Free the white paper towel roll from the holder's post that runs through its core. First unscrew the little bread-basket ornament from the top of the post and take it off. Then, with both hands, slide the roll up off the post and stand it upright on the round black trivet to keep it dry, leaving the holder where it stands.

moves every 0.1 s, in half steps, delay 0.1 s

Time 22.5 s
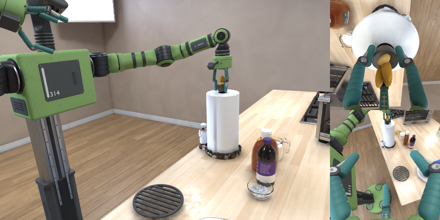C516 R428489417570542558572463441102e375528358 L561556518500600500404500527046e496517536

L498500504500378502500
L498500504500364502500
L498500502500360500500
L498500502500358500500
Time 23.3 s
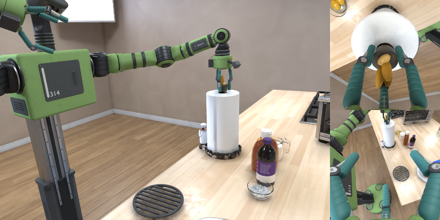C516 R428489417570542558572463441102e375528358 L561556518500600500456500410046e496518536

L498500502500358500500
L498500502500358500500
L498500504500358500500
L498500504500358500500
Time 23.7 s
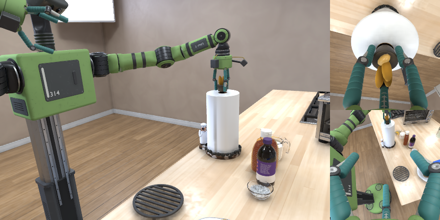C516 R428489417570542558572463441102e375528358 L561556518500600500531500405046e496518535

L498500504500358500500
L498500504500358500500
L498500502500358500500
L500500502500358500500
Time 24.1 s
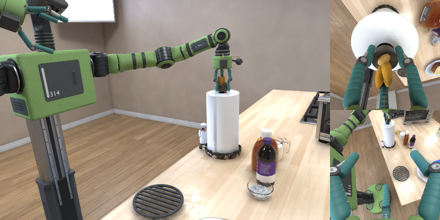C516 R428489417570542558572463441102e375528358 L561556518500600500583500445046e496519535

L498500502500358500500
Re500500500 L498500504500358500500e502512494
L498500504500358500500
L498500502500364500500
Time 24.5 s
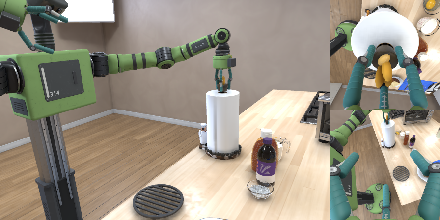C516 R428489417570542558572463441102e375528358 L561556518500600500596500528046e497520534

L498494502500400500500
L498490504
hold
L498492502500494500500
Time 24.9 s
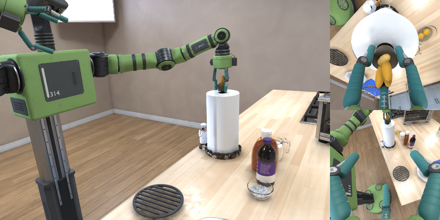C516 R428489417570542558572463441102e375528358 L561555518500600500569500572046e497520534

hold
hold
hold
hold
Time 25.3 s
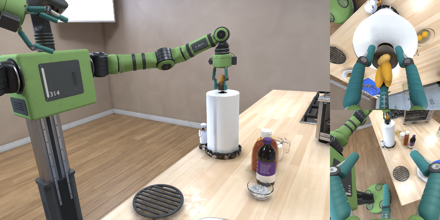C516 R428489418570542558572463441102e375528358 L561555518500600500568500573046e497520534

hold
L488482492500510500500
L472464480500522500500
Re500500500 L448458466500536500500e488494546
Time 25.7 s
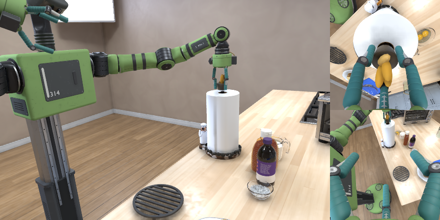C516 R428489418570542558572463441102e375528358 L561554518500600500570500572046e497520534

L426466452500544500500e482496560
L408482446500548502500e478498568
L398494440500550502500e480504558
L396502438500550504500e484504548
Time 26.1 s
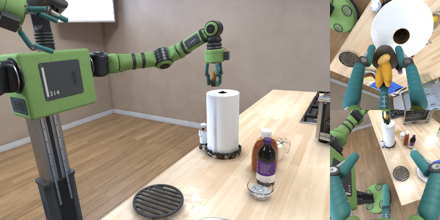C516 R428489418570542558572463441102e375528358 L550548510501600500584499554046e494520542

L398506438500550504500e484498540
Re502500500 L404514438500550504500e486490532
L410524442498550504500e488492526
L418540448498552502500
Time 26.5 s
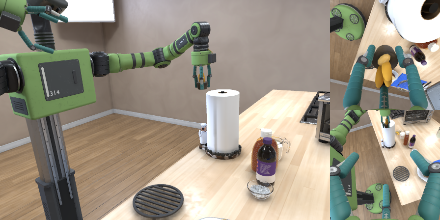C516 R428489418570542558572463441102e375529358 L532550499501600501597499526046e491519550

L426556454498552502500
L438574462500552502500
L450592468500550502500
L464610476500548502500
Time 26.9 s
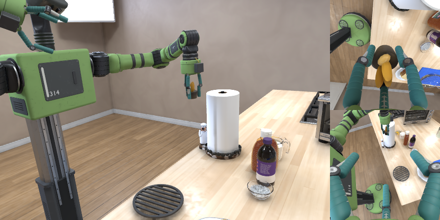C516 R428489418570542558572463441102e375528358 L523558493501600500600499501046e490521552

L474624482500546502500
L484624490498542500500
L490610496498534500500
L496574500498522500500
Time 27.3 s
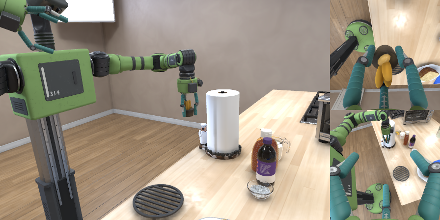C516 R428489417570542558572463441102e375528358 L518579490500600500597500474046e489527554

hold
L500514500
hold
hold
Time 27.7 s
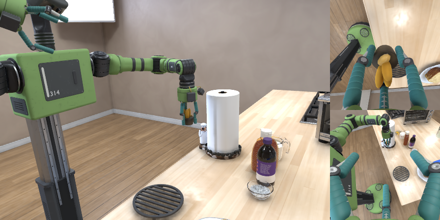C516 R428489418570542558572463441102e375528358 L518584491499600500595500469046e488528554

hold
hold
hold
L500498498
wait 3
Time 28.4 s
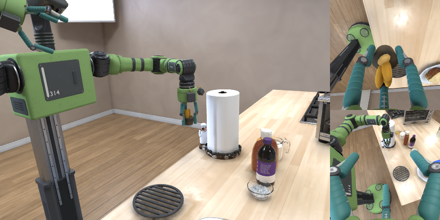C516 R428489418570542558572463441102e375528358 L518584490500600500595500469046e488528554

hold
R500506500e498506500 L500506500e502500500
R500516500e498516500 L500516500e500510500
R500530500e498528500 L500530500e500524500
R500544500e498542500 L500542500e500538500
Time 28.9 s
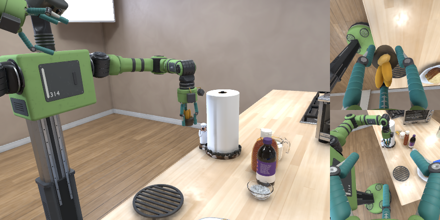C516 R428491418570542558572463441102e375529358 L518585490500600500595500469046e489528554

R500556500e496556500 L500556500e500552500
R500560500e496560500 L500560500e500554500
R500558500e498558500 L500558500e500554500
R500558500e498558500 L500558500e500554500
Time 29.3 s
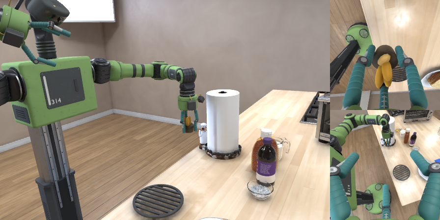C516 R428499418570542558572463441102e374537358 L518594490499600500595500469046e488535554

R500554500e500554500 L500554500e500554500
R500552500e500552500 L500552500e500552500
R500550500e500550500 L500548500e500550500
R500550500e500548500 L500548500e500550500
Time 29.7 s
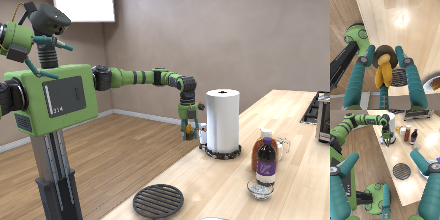C516 R428508418570542558572463441102e374546358 L518603490500600500595500469046e488544554

R500550500e500550500 L500548500e500550500
R500550500e500548500 L500550500e500550500
R500548500e500548500 L500550500e500550500
R500548500e500548500 L500550500e500548500
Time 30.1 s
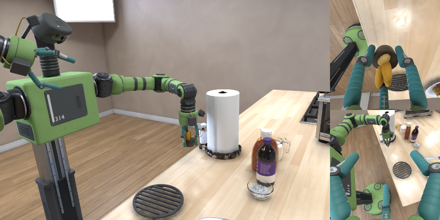C516 R428516418570542558572463441102e374554358 L518610490499600500595500469046e488552554

R500548500e500548500 L500548500e500548500
R500548500e500548500 L500546500e500548500
R498546500e502546500 L500544500e500548500
R500546500e502548500 L500546500e500548500
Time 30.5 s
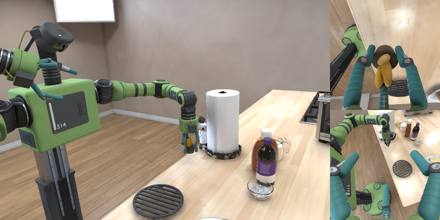C516 R428523418570542558572463441102e374561358 L518618490500600500595500469046e489560554

R500546500e500546500 L500548500e500546500
R500546500e500546500 L500546500e500546500
R500546500e500546500 L500546500e500546500
R500548500e500546500 L500546500e500546500
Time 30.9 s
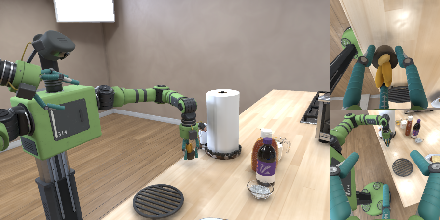C516 R428531418570542558572463441102e374569358 L518626490499600500595500469046e488567554

R500546500e502544500 L500544500e500546500
R500538500e504540500 L500538500e502548500
R500526500e506528500 L500526500e502536500
hold
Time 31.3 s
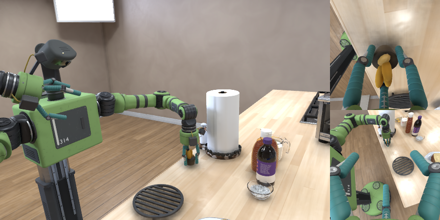C516 R428538418570542558572463441102e374577358 L518633490499600500595500469046e489576554

hold
hold
hold
L500502500500500500523
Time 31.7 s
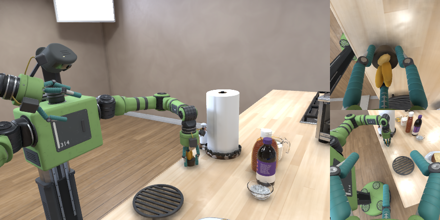C516 R428539418570542558572463441102e375578358 L518633490500600500595500469046e489577554

hold
hold
hold
hold
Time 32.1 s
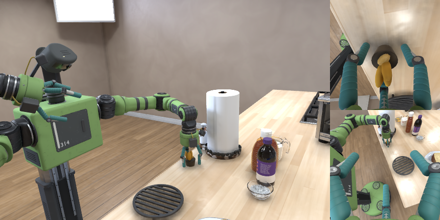C516 R428539418570542558572463441102e375578358 L518633490500600500595500469069e489577554

hold
L498484500
L496452498
L494412500500502498500
L494382506500502496500
Re490496498 L492386510500502496500
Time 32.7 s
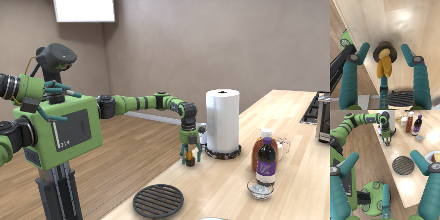C516 R428539418570542558572463441102e375578358 L518628490500600500595500469069e489576554

Re466492492 L494420510
Re448480490
Re432476488 L500488502500500500500
R500500500500500500460e430474490 L500498500500500500533
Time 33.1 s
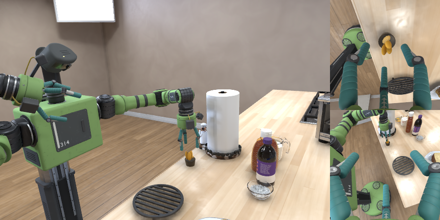C516 R428539418570542558572463441102e371577357 L517613491502600499595498468069e489572554

R516508510504500500460e452484494 L500484522498504494500
R540520530508502498460 L496458556494508484500
R570536552512502498500 L494436594492514472500
R590546570514504498500 L492426616488518466500
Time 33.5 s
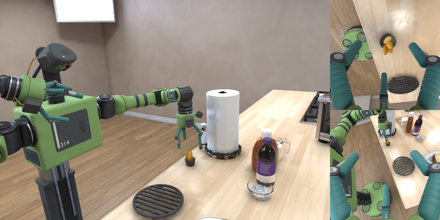C516 R430540419570541559572464440102e363573356 L517611494504600499594495467102e487571557

R602550578516504498500 L495428628488520462500
R604552580516504498460 L499430628488520462500
R606554578518504496465 L508434626488520460500
R606554578518504496500 L520438618488522458500e364494581
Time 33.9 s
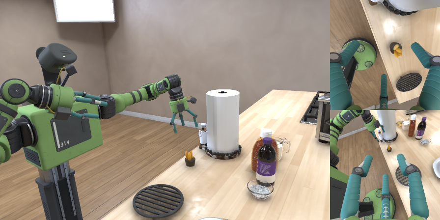C516 R445547430571536560570468436048e374577357 L516599513523597490588475459102e470566576

R606554580518504496500 L536448610488522458500e374508564
R606552580518504496500 L550456600486522456500
R608554580518504498500 L566466592486522456500
R608554580518504498500 L578474582486522456500
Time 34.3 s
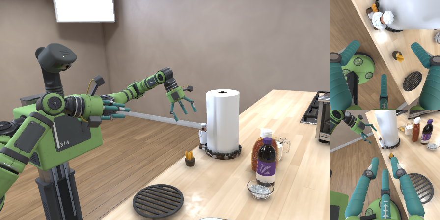C516 R464557444573528562568474432029e392585365 L522589533545586478571450451102e446567589

R608554578518506498500 L588480574488522454500
R608554578518506498500 L596486568488522454500
R608554578518506498500 L602492560486522454500e496534500
R608554580518504496500 L604496556486522454500e512536496
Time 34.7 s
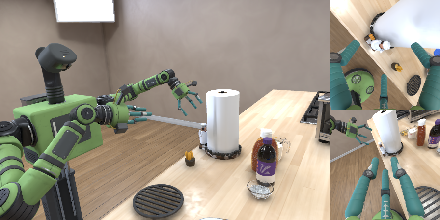C516 R479564455574522563567479429029e402592373 L533586543559573467553433448102e440569590

R608554580518504496500 L604498548486522454500e530542490
R608556578518504496500 L600500540486522454500
R608556578518506498500 L592500532486522454500
R606556578518506498500 L584502526486522454500
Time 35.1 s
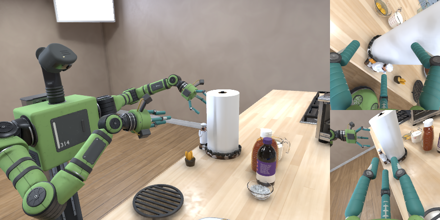C516 R496572467576515564565485426029e412600387 L550586551570554454529419449102e444575589

R606554578518506498500 L578502520486520454500
R606554578518504498500 L572504514486522456500
R604554576518504498500 L564506506486522456500
R600550572516504498500 L556506500488522454500
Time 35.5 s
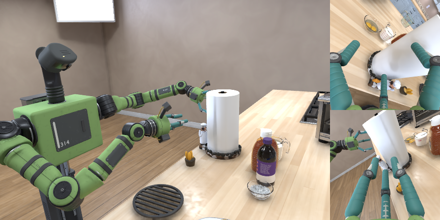C516 R512581480577508563564492423029e419605403 L562586555574532441502411454102e451581586

R588544562514504498500 L548506496488520456500
R572536552512504498500 L540504494488518460500
R556530540510504498500 L532504492490516464500
R538520526 L520500494494512474500
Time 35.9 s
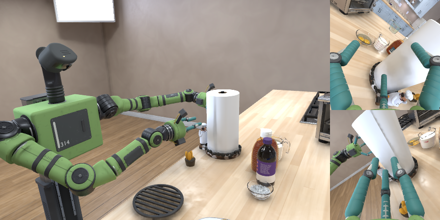C516 R527588490578502562562498422029e426602417 L571588555571510431476411462102e461585580

L512498498498506484500
hold
L500498500500500498500
hold
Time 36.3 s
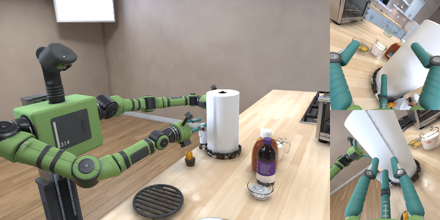C516 R532591494579500561561500421029e428599421 L573588554568500427464413466102e467584576

hold
Re504492496
Re506484490
Re510476486
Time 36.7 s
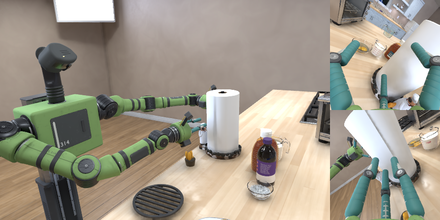C516 R532591494579500561561500421029e428599421 L573588554568500427464413466102e467584576

Re508474484
R500500500
Re506480490
hold
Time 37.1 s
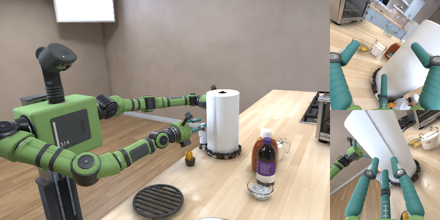C516 R532591494579500561561500421029e429595419 L573588554568500427464413466102e467584576

Re506480492
hold
L502498496e504476504
R502502500 L510500488e514448502
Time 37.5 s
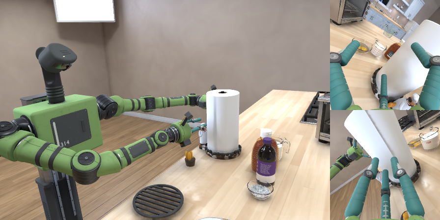C516 R532591494579500561561499421029e430593418 L573588554568500427464413466102e467584576

R502500502 L520504480
R504500502 L526506474
R504500504 L536510466
R506500504 L546510454
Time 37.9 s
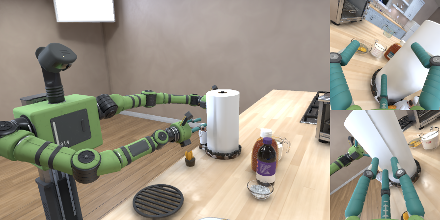C516 R532591494579500561561500421029e430592418 L575588552568500427464413466102e470576576

R506500506 L554512440
R508500506e502496508 L556514430e558490438
R510500506e504488510 L542514428e536502460
R508500506e504490510 L518512436e502508496
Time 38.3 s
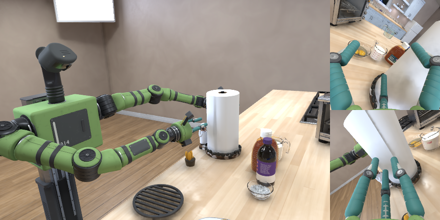C516 R533591495579500561561500421029e430592420 L583589544568500427463413466102e479569567

R506498506e504490510 L492506446
R502500506 L474500458
L466496464
R502500502 L466496464
